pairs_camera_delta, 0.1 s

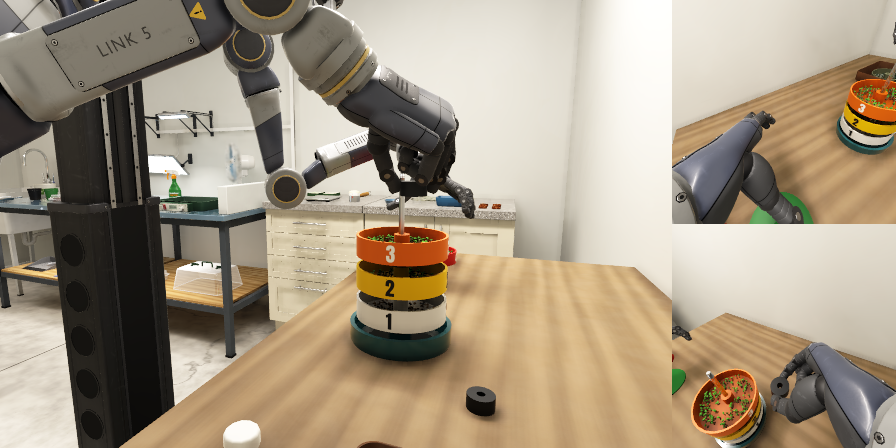R 85 -46 447, 13 71 69, 98 2 -20, 13, tips 15 27 124, 15 66 125, 6 44 64, -10 41 57, -22 41 52. L 184 -19 838, -26 93 -25, -82 -7 57, 96, tips 15 37 106, 21 -129 107, 5 -130 108, -12 -131 105, -31 -125 83. Base. Camera 268, -1 -99 -16

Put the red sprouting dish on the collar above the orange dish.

R: position x=+1 y=-41 z=+22 rotation rx=+0.6 ry=+3.4 rz=+0.7 grip=-13 thumb thumb_x=+1 thumb_y=+13 thumb_z=-3 index index_x=+1 index_y=-12 index_z=-4 middle middle_x=+0 middle_y=+0 middle_z=+0 ring ring_x=+0 ring_y=+0 ring_z=+0 little little_x=+0 little_y=+0 little_z=-1 | L: position x=+14 y=+5 z=+49 rotation rx=+0.6 ry=-2.5 rz=-0.3 thumb thumb_x=+0 thumb_y=+0 thumb_z=+0 index index_x=+0 index_y=-1 index_z=+0 middle middle_x=+0 middle_y=+0 middle_z=+0 ring ring_x=+0 ring_y=+0 ring_z=+0 little little_x=+0 little_y=+0 little_z=+0 | base forward=+0 left=+0 turn_left=+0.0
